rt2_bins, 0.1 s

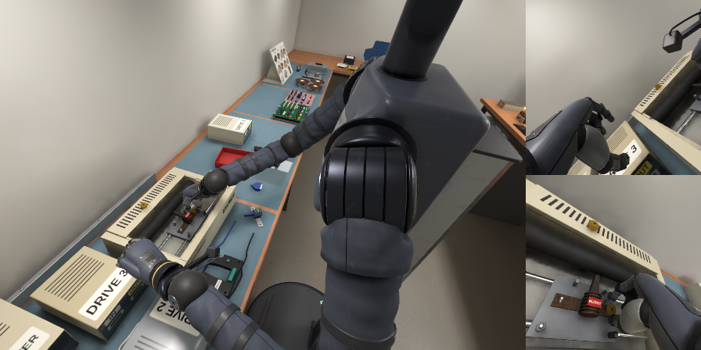R 522 -26 60, 0 0 -100, 96 -28 0, 0, tips 6 36 124, 25 58 126, 7 44 70, -10 41 63, -21 41 57. L 487 262 181, 57 -6 -82, -78 26 -56, 40, tips 15 -9 124, 15 -84 126, 6 -44 74, -10 -40 66, -22 -39 60. Base. Camera 130 491 764, 21 -74 -63, -93 -35 10

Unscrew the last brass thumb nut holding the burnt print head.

0 128 128 128 128 128 128 255 123 121 130 132 135 130 128 128 128 128 128 128 128 128 128 128 128 128 128 128 128 151 128 128 128 128 128 128 128 128 128 128 128 128 128 128 128 128 128 128
